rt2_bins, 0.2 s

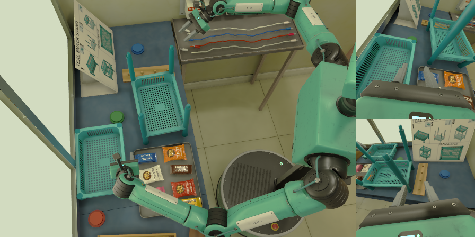R 676 -407 261, 62 49 -61, 62 -78 0, 48. L 783 215 164, 31 -70 -64, -92 -40 0, 45. Base. Camera 498 582 1433, 8 -42 -90, -97 -24 3

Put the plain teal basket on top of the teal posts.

0 128 128 128 128 128 128 144 137 125 119 131 130 127 150 128 128 128
